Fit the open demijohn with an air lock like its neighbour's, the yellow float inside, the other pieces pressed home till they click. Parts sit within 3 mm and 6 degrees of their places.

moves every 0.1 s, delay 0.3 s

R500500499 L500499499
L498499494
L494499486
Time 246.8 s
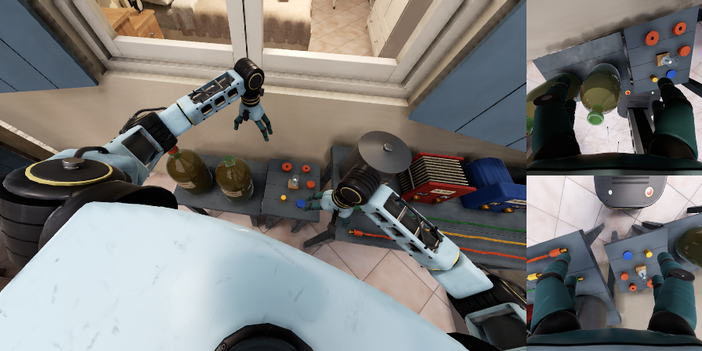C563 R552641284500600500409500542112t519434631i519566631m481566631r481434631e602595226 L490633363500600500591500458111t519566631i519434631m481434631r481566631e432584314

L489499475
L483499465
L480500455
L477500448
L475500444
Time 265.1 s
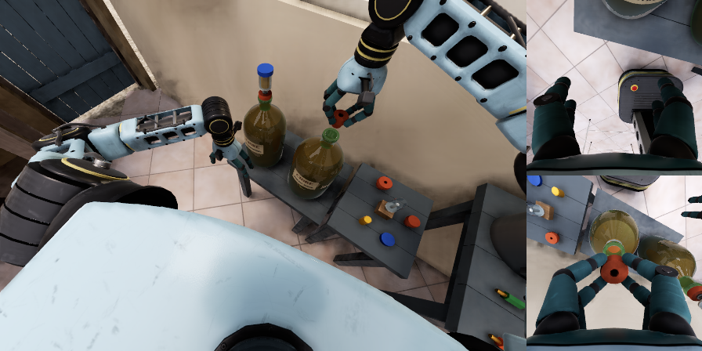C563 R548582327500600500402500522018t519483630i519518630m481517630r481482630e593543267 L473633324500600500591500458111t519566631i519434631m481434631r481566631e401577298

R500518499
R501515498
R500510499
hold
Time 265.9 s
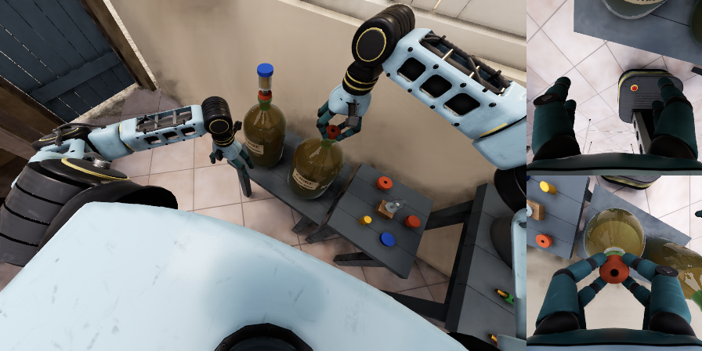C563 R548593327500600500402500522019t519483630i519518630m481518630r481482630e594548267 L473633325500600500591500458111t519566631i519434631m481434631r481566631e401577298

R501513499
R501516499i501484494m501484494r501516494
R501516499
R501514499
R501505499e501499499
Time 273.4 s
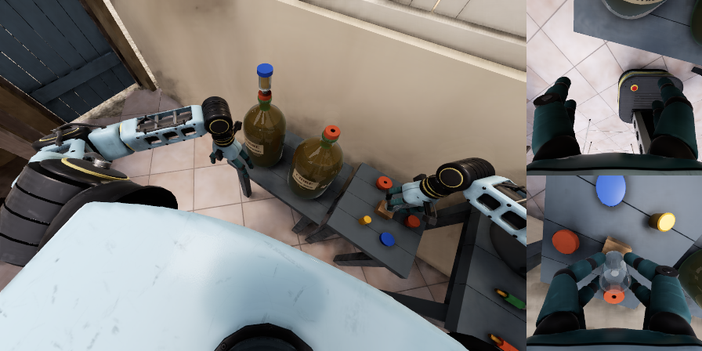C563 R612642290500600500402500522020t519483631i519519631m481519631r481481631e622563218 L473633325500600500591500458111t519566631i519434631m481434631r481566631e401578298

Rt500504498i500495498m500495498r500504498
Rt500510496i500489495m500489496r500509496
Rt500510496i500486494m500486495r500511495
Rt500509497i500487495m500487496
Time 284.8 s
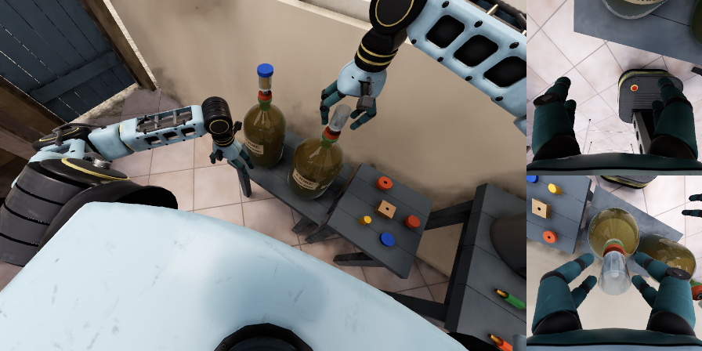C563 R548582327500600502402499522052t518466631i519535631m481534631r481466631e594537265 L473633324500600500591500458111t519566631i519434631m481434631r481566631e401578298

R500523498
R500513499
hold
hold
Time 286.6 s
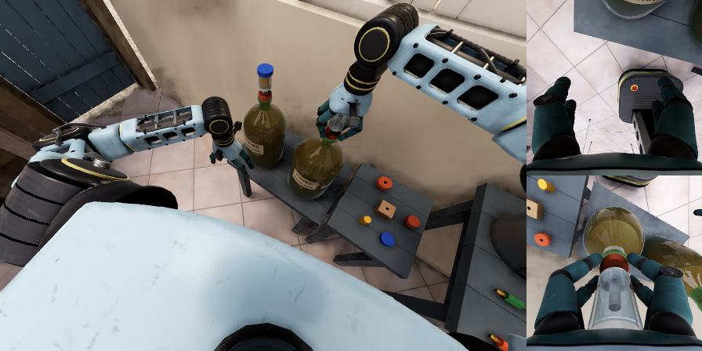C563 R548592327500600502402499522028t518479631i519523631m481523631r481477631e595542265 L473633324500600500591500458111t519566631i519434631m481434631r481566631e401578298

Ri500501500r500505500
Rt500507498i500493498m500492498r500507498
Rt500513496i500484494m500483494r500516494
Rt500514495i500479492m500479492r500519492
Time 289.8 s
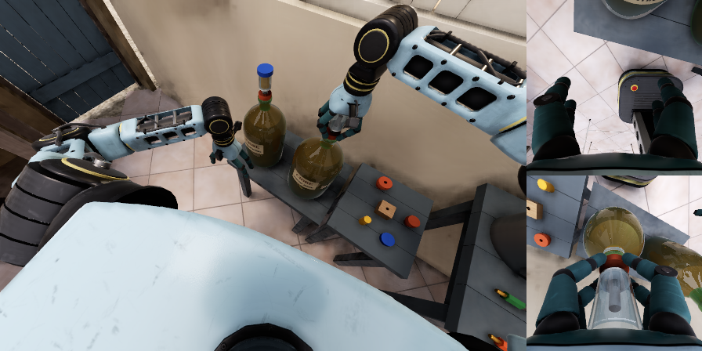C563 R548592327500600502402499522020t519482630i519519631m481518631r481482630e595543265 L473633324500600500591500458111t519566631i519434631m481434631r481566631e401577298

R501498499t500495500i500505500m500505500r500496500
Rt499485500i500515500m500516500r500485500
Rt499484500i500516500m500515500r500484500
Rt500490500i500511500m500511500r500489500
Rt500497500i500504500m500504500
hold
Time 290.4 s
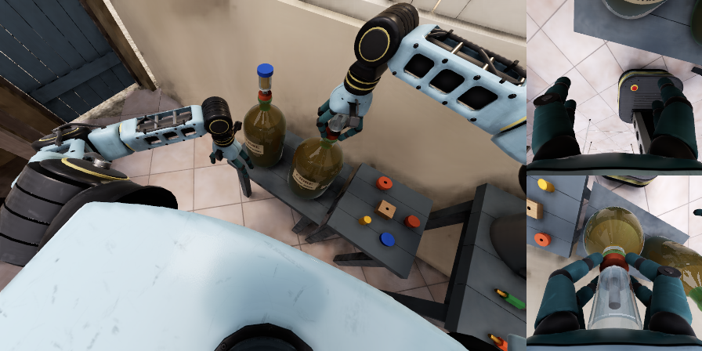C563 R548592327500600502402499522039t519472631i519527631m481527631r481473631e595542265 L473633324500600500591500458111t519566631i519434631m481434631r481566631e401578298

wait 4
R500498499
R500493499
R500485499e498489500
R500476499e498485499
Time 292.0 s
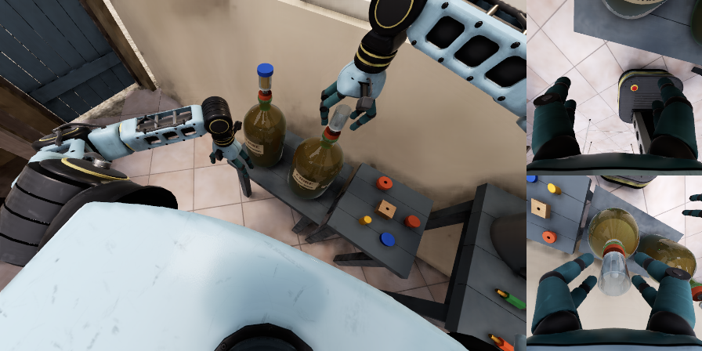C563 R548580327500600502402499522053t519466631i519534631m481534631r481466631e594536265 L473633324500600500591500458111t519566631i519434631m481434631r481566631e401577298

hold
Rt500505500i500495500m500495500r500505500
hold
Ri500495500m500495500
Rt500504500i500495500m500495500r500504500
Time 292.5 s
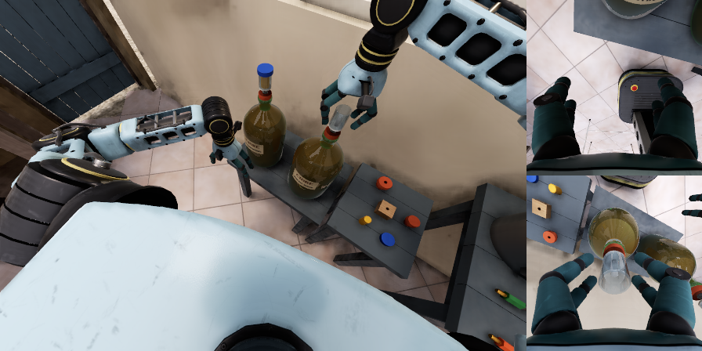C563 R548580327500600502402499522051t519466631i519534631m481533631r481466631e594536265 L473633324500600500591500458111t519566631i519434631m481434631r481566631e401577298

Rt500501500i500498500m500498500r500502500
Rt500504500i500493499m500493499r500507499
Rt500501500i500498500m500498500r500501500
Rt500504499i500493498m500493498r500506499
Rt500501500i500498500m500498500r500502500
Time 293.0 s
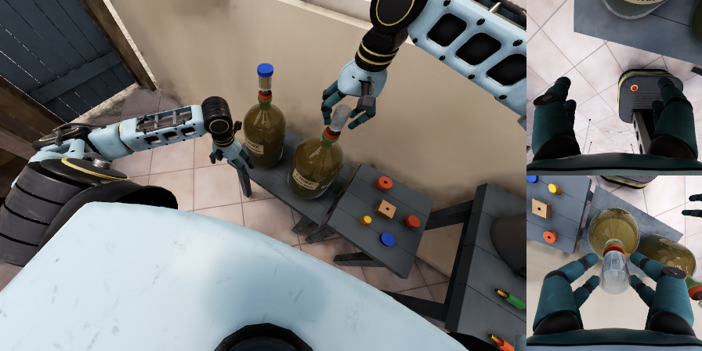C563 R548580327500600502402499522040t519472631i519528631m481528631r481472631e594536265 L473633324500600500591500458111t519566631i519434631m481434631r481566631e401577298

Ri500501501m500502501r500500501
R500498499i500503501m500503501r500498501
R500494499
R500486499500499500500
R500475499m500501500
R505467494500498500500
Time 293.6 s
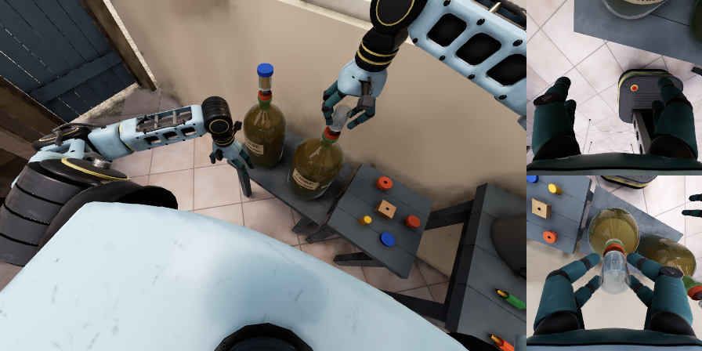C563 R548580327500600502402499522035t519474631i519525631m481525631r481475631e594536265 L473633324500600500591500458111t519566631i519434631m481434631r481566631e401577298

R515462485
R527469473500498500500
R538485463500498500500e536496469
R544505457499498500500
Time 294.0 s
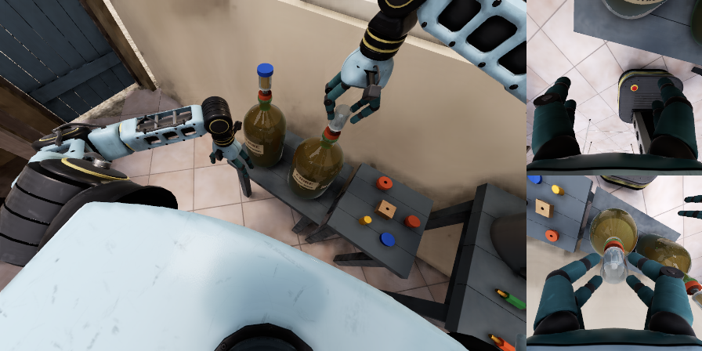C563 R549573326500600502402499521036t519474631i519526631m481526631r481474631e594533264 L473633324500600500591500458111t519566631i519434631m481434631r481566631e401577298

R544523456499498500500
R542537458498498500500
R538545461498498499500
R535552464498498499500
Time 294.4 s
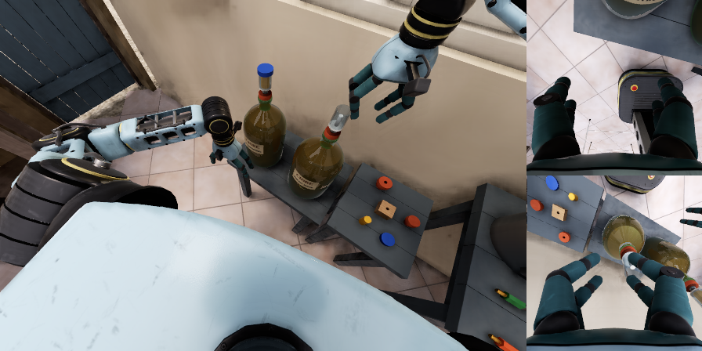C563 R560568316499600503402499519036t519474631i519526631m481526631r481474631e606533253 L473633325500600500591500458111t519566631i519434631m481434631r481566631e401577298

R533555467499498500500
R530558470499498500500e520523462
R528559471499498500500
R526561473499498500500
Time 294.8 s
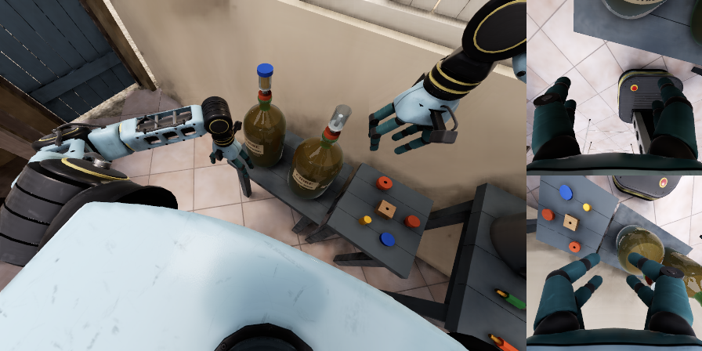C563 R572582304500600502401500517036t519474631i519526631m481526631r481474631e617541240 L473633325500600500591500458111t519566631i519434631m481434631r481566631e401577298

R524561475499498500500
R522563477
R521564479500498499500
R519565480500498499500
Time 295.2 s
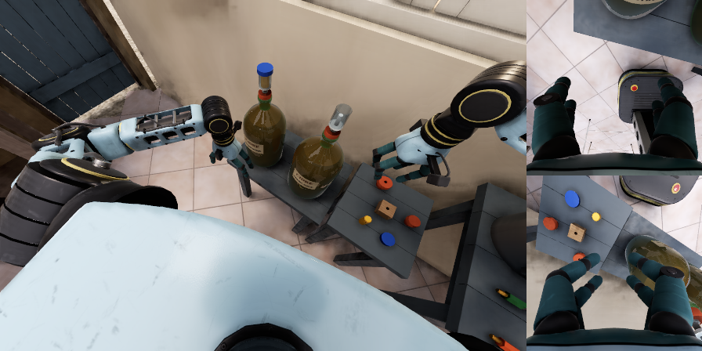C563 R581601296500600501401499514036t519474631i519526631m481526631r481474631e621548229 L473632325500600500591500458111t519566631i519434631m481434631r481566631e401577298

R517566482500498499500e501518485
R514564484500498500500e500516489
R512560487500498500500e498515496
R508550491500498500500
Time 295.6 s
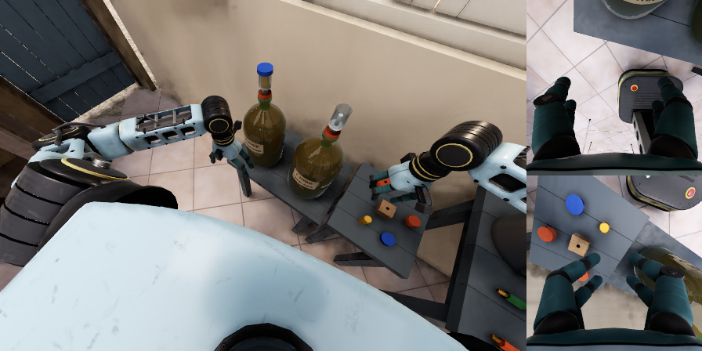C563 R587621289500600500401500512036t519474631i519526631m481526631r481474631e623555222 L473632325500600500591500458111t519566631i519434631m481434631r481566631e401577299

R505538494
R502524497
R501513498
hold
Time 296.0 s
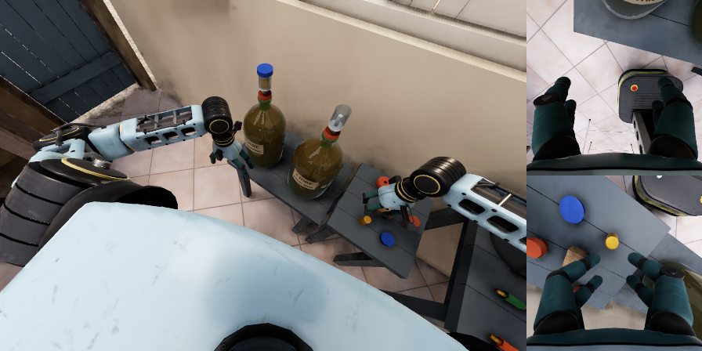C563 R591641285500600499400500510036t519474631i519526631m481526631r481474631e622560221 L473633325500600500591500458111t519566631i519434631m481434631r481566631e401578298

hold
hold
hold
hold
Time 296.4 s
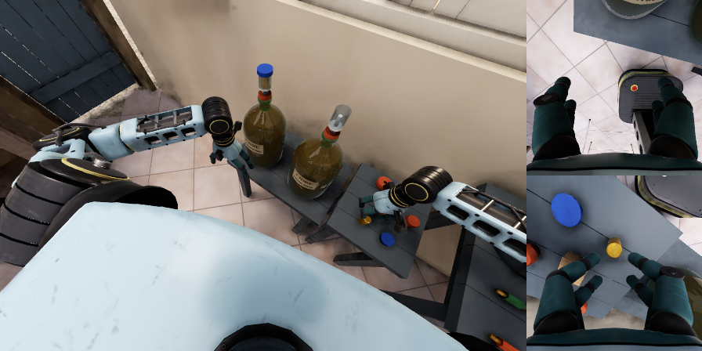C563 R591645285500600500400500510036t519474631i519526631m481526631r481474631e622561221 L473633325500600500591500458111t519566631i519434631m481434631r481566631e401578298

R500499500
R499499500
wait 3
R500507499
R500514499
R500518498
R500516499
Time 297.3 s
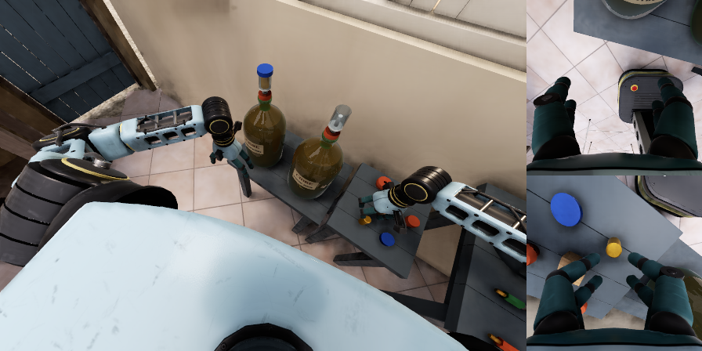C563 R591645285500600500400500510036t519474631i519526631m481526631r481474631e622561221 L473633325500600500591500458111t519566631i519434631m481434631r481566631e401578298

R500511498
R500506499
hold
hold
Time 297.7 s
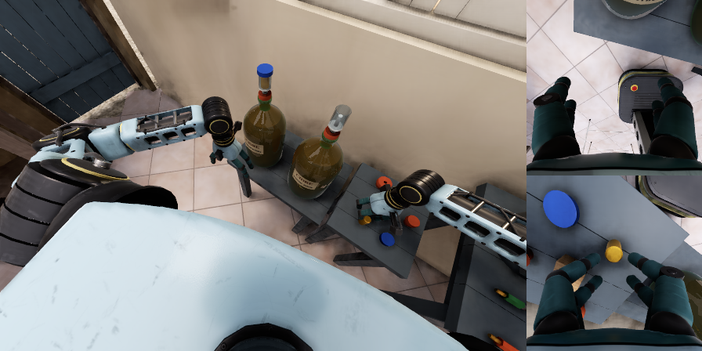C563 R591650285500600500400500510036t519474631i519526631m481526631r481474631e621563222 L473633325500600500591500458111t519566631i519434631m481434631r481566631e401578298

hold
Rt500504500i500495500m500495500r500505500
hold
Rt500504500i500495500m500495500r500505500
Rt500504500i500495500m500495500r500505500
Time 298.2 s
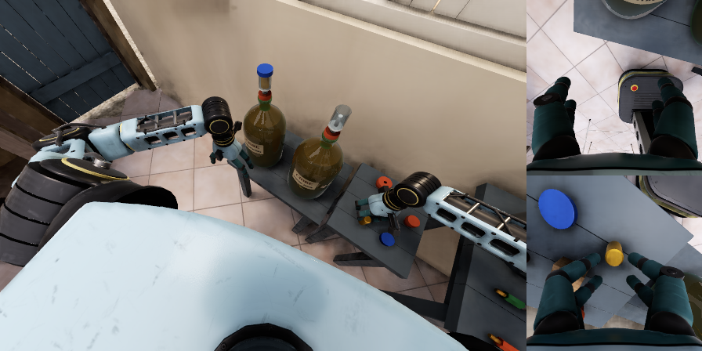C563 R591651285500600500400500510034t519475631i519525631m481525631r481475631e621564223 L473633325500600500591500458111t519566631i519434631m481434631r481566631e401578298

Rt500504500i500495500m500495500r500505500
Rt500504500i500495500m500495500r500505500
Rt500499500i500499500m500495500r500505500
Rm500495500r500505500
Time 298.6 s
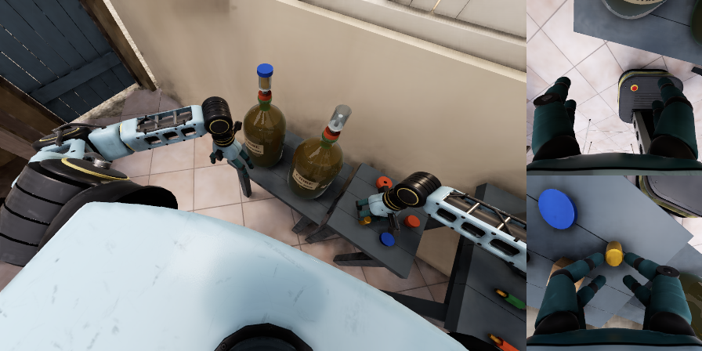C563 R591651285500600500400500510023t519480631i519519631m481519631r481481631e621564223 L473633325500600500591500458111t519566631i519434631m481434631r481566631e401578298

Rm500495500r500505500
Rm500495500r500505500
Rm500495500r500505500
Rm500495500r500505500
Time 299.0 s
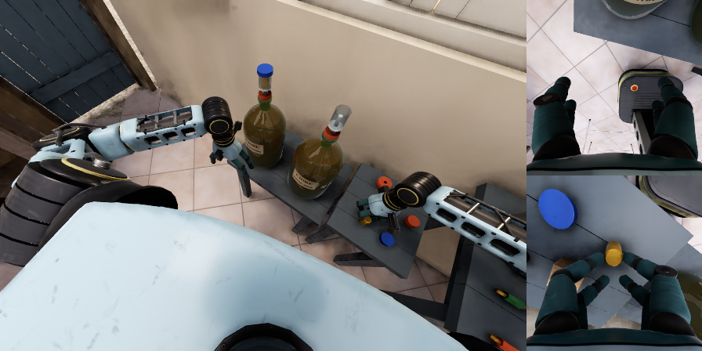C563 R591651285500600500400500510024t519479631i519519631m481514631r481487631e621564223 L473633325500600500591500458111t519566631i519434631m481434631r481566631e401578298

Rm500495500r500505500
Rm500495500r500505500
Rt500502499i500495498m500497498r500503498
Rt500506499i500489497m500492496r500508496
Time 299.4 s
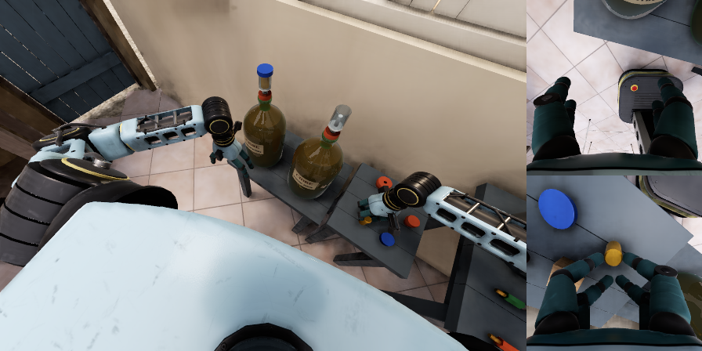C563 R591651285500600500400500510024t519479631i519519631m481508631r481492631e621564223 L473633325500600500591500458111t519566631i519434631m481434631r481566631e401578298

Rt500509497i500485495m500488493r500512493
hold
Ri500488496
Rt500508498m500489495r500511495
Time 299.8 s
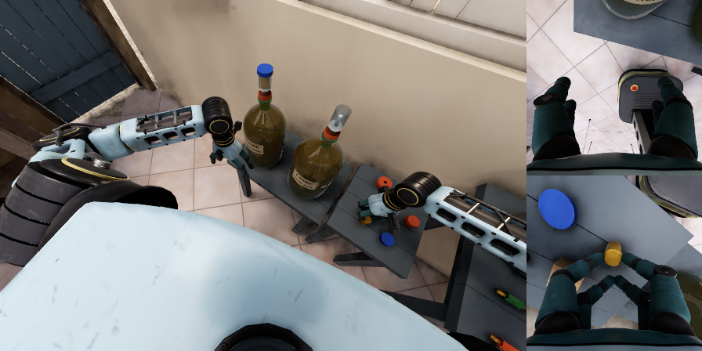C563 R591651285500600500400500510020t519480631i519516631m481506630r481494630e621564223 L473633325500600500591500458111t519566631i519434631m481434631r481566631e401578298

hold
hold
R500492499
R499483500
R497470502500501500500
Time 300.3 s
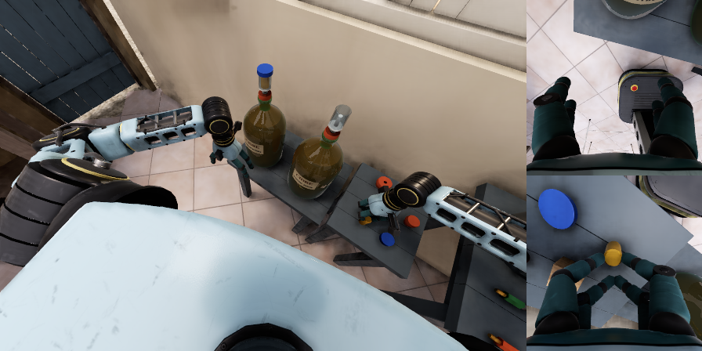C563 R591651285500600500400500510020t519481630i519516631m481506630r481494630e621564223 L473633325500600500591500458111t519566631i519434631m481434631r481566631e401578298

R494460506500502500500
R489449511500502500500
R485441516500502500500e501481512
R482436519500502500500
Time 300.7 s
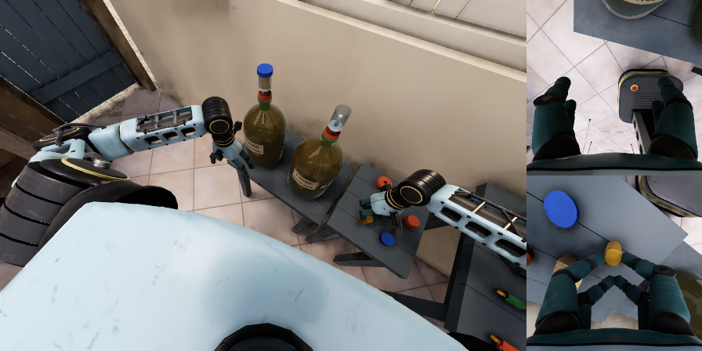C563 R591646285500600500401500510020t519481630i519516631m481506630r481494630e622561221 L473633325500600500591500458111t519566631i519434631m481434631r481566631e401578298

R480434521500502500500
R479433522500502500500
R477433523499502500500
R477434524499502500500
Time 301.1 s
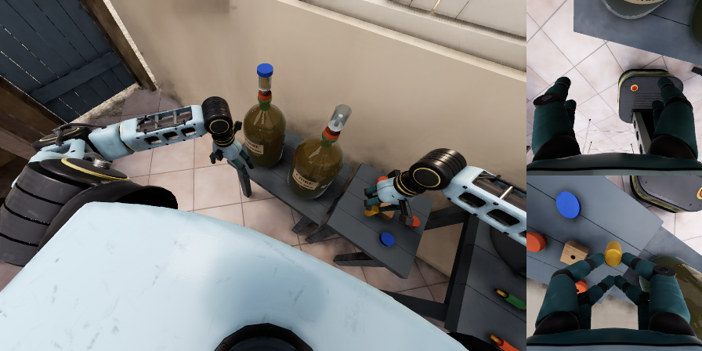C563 R586628290500600501401500513020t519481630i519516631m481506630r481494630e622555225 L473633325500600500591500458111t519566631i519434631m481434631r481566631e401578299

R475434525499502500500
R475435526500502500500e485473535
R473436527500502500500
R472438529500502500500
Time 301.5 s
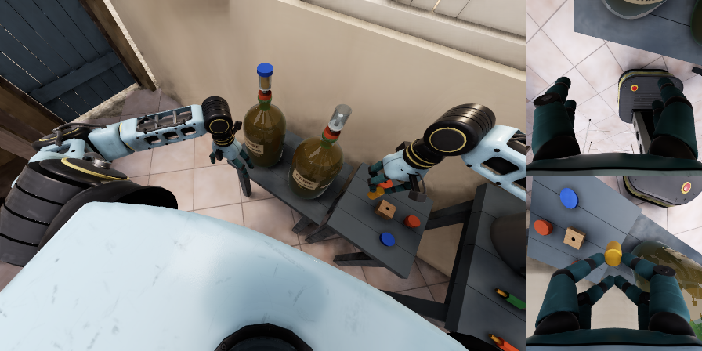C563 R580607298500600500401500515020t519481630i519516631m481506630r481494630e620549234 L473632325500600500591500458111t519566631i519434631m481434631r481566631e401578298

R471439530500502500500
R470441532500502500500
R468443533500502500500
R465447536501502500500e459470538
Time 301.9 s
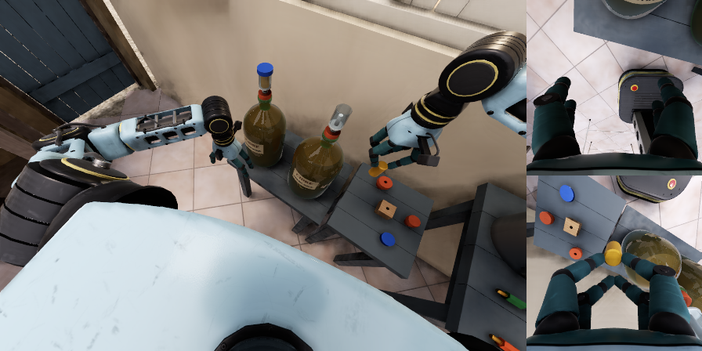C563 R572587307501600500401501517020t519481630i519516631m481506630r481494630e613540246 L473632325500600500591500458111t519566631i519434631m481434631r481566631e401577298

R463452537501503500500e454465535
R463461538e451468532
R465471537501502500500e450476529
R471483531501502500500
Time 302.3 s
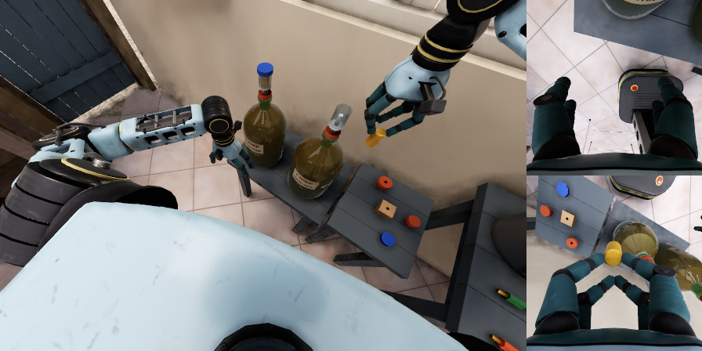C563 R562569318500600499402501519020t519481630i519516631m481506630r481494630e601531258 L473632325500600500591500458111t519566631i519434631m481434631r481566631e401577298

R479492523
R488498513
R495500506
hold
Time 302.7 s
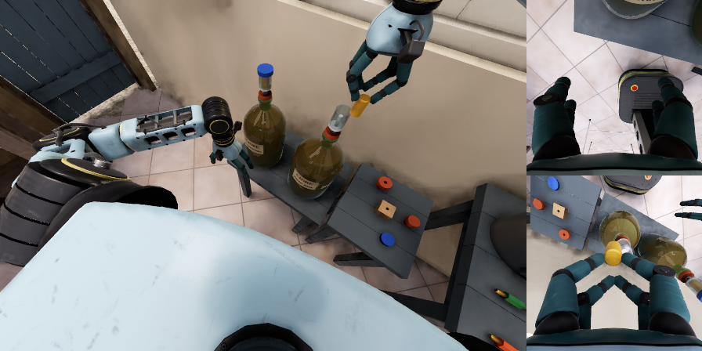C563 R551560329500600499402501522020t519481630i519516631m481506630r481494630e587525266 L473633324500600500591500458111t519566631i519434631m481434631r481566631e401578298

hold
R500500499
R500500499501500500500
hold
